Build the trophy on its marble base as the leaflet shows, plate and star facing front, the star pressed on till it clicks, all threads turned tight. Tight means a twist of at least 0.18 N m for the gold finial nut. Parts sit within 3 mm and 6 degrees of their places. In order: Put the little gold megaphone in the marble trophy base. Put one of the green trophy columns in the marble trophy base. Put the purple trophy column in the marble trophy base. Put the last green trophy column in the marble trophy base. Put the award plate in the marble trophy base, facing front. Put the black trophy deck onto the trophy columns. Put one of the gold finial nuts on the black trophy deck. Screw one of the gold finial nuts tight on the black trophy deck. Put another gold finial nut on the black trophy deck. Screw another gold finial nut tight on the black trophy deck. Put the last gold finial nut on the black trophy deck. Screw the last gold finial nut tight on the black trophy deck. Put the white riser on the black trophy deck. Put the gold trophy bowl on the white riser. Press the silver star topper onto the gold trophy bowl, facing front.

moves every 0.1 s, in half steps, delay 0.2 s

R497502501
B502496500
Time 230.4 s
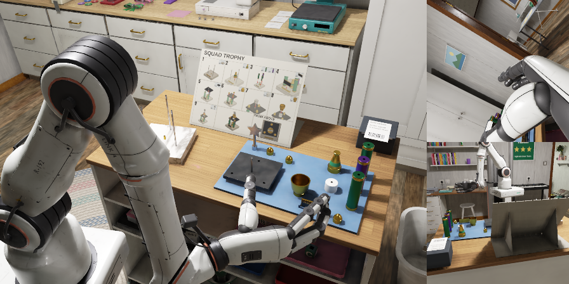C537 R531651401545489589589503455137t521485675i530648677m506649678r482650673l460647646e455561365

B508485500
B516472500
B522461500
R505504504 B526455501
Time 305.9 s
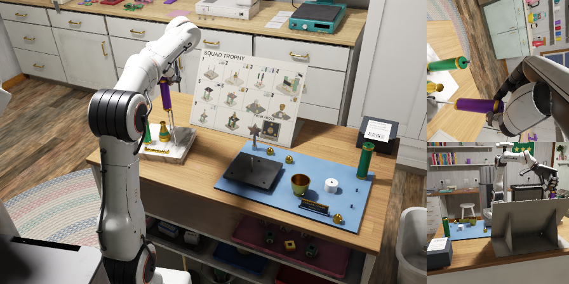C537 R448662554512581557402501520013t522542676i522587678m509564589r485561579l469559572e446606415

R499566497
R501556498
R501542498
R499528497
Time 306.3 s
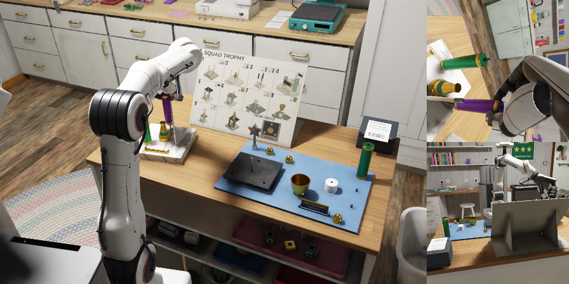C537 R448677554512581558402501520013t522542676i522587678m509564589r485561579l469559572e447606417

R499512497
hold
hold
R500504500
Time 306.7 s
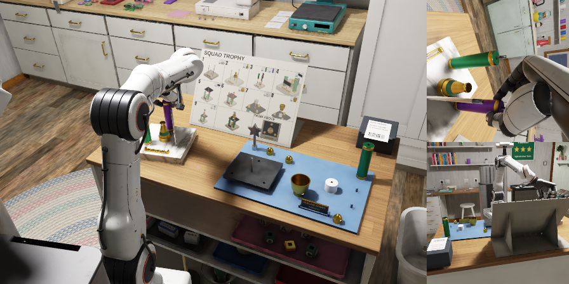C537 R448681554512581558402501520013t522542676i522587678m509564589r485561579l469559572e447606417

Rt502518495i503483495
Rt501506499i501494499
Rt500499500i500501500
Rt500499500
Rt500498500i499502500
Rt500498500
Rt501495500i500507500m500499502r500499502l500499502
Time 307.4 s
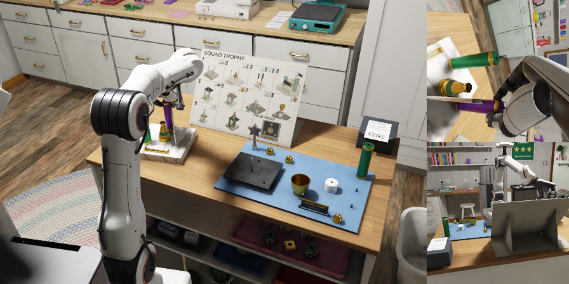C537 R448682554512581558402501520016t521540676i522589678m509564589r485561579l469559572e447607417

Rt500493500i500509500m500500503
Rt500496500m500498510r500497509l500499506
Rm500499506r500498506l502496506
Rm500499510l501498508
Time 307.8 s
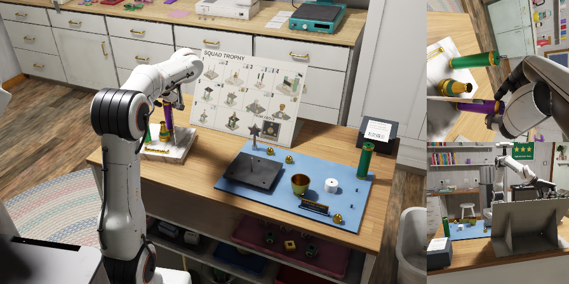C537 R448682554512581558402501520025t521534676i522597678m509563591r486560581l468558574e447607417

Rm500500507r500500503
Rm500500507r500500503l500501504
Rr500500503
Rr500500503l501500502
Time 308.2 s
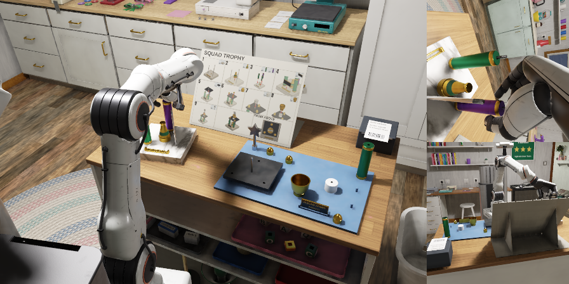C537 R448682554512581558402501520026t521533676i522600678m509561603r486558588l469556582e447607417

R498498499t500497500i500503500r500500503
R498484499t500493500i500507500r500500503
R501466498
R504448497m500500501
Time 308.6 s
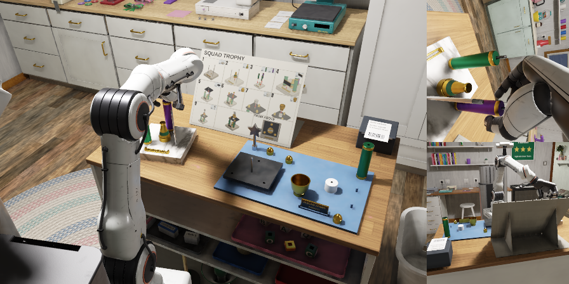C537 R448680554512581558402501520030t521531676i522602678m509562605r486558593l470556584e447606417

R509438495500502500500
R532434484500506500500
R557436474498508499500
R579452465500510500500
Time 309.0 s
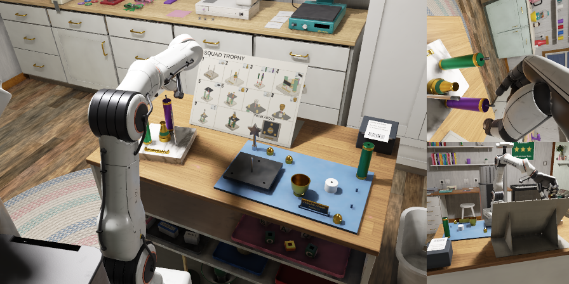C537 R451667553513581557402501522036t521527676i522607678m509562606r486558594l470556584e446606414

R591476459500512500500
R596494457497514501500
R598502458497516501500
R598508458498516499500
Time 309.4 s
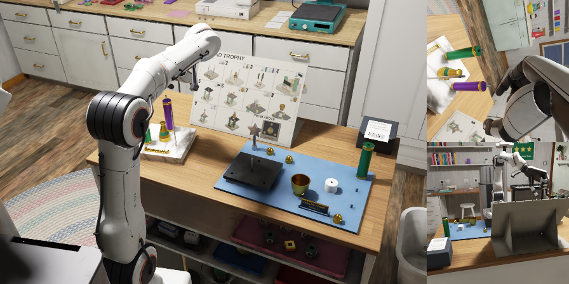C537 R470660544518581556405500530036t521527676i522607678m509562606r486558594l470556584e448604409

R595512459499516497500
R593512458498516499500
R595512459498516499500
R598512458498518499500
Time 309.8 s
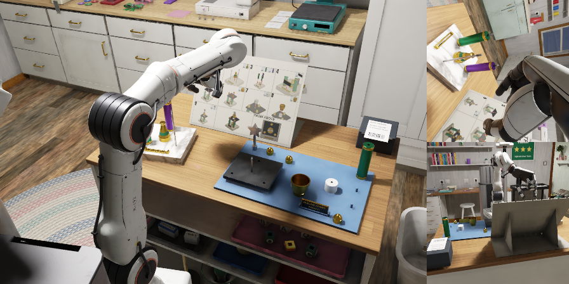C537 R492661535524581554409500540036t521527676i522607678m509562606r486558594l470556584e450604406

R596514457498518499500
R596512457499518497500
R596512457499520497500
R595512459498520499500
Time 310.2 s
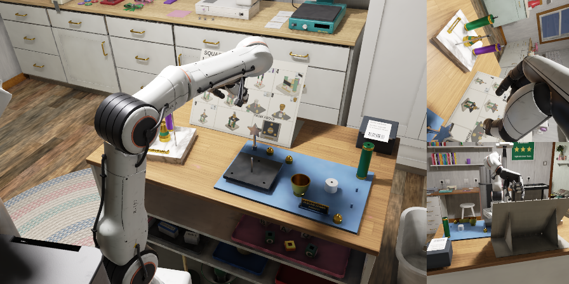C537 R513663526530581550414500552036t521527676i522607678m509562606r486558594l470556584e454604405

R594512461498518499500
R597512460499518497500
R595512459499520497500
R595512459499520497500
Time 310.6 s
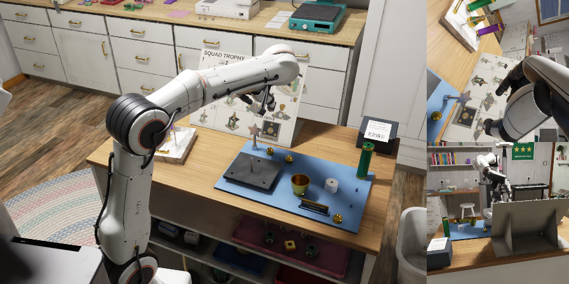C537 R535665516536582545422500563036t521527676i522607678m509562606r486558594l470556584e459606406

R592510460500518500500
R595510459500518500500
R595512459499518497500
R595512459499516497500
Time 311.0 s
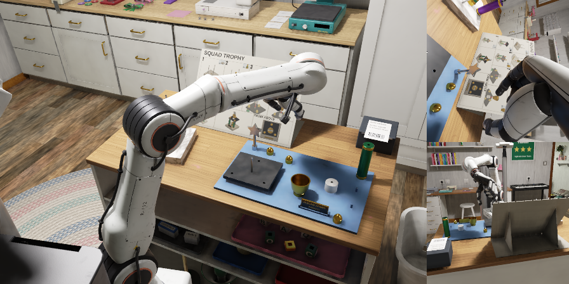C537 R556667507541582540431499573036t521527676i522607678m509562606r486558594l470556584e467608407

R592510460499516497500
R595510459499516497500
R594510461501516498500
R592512460501514498500
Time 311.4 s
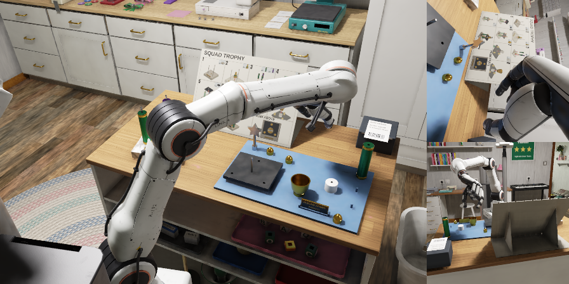C537 R578669498546582534440500580036t521527676i522607678m509562606r486558594l470556584e478613408

R592514460500514496500
R590518461500512496500
R584522465501510498500
R561528474501506498500
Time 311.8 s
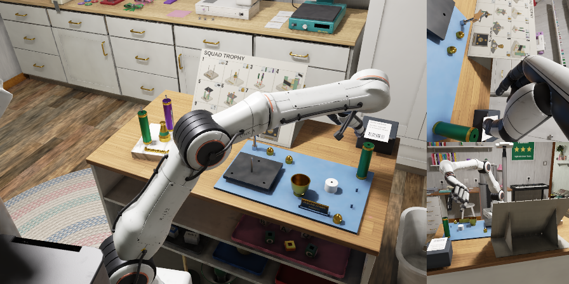C537 R599672488549582530449500586036t521527676i522607678m509562606r486558594l470556584e491621408

R538526485499504497500
R516516494
hold
hold
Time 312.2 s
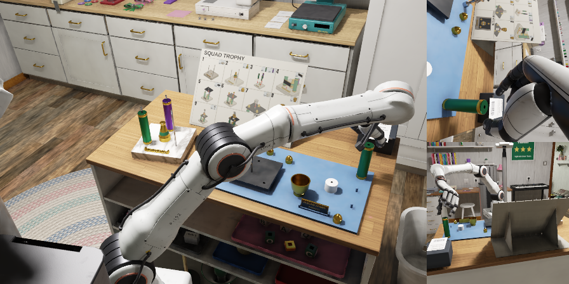C537 R609677484549582528451500587036t521527676i522607678m509562606r486558594l470556584e498627408

hold
R497500501501500498500
hold
R496510498t500506501i500494500
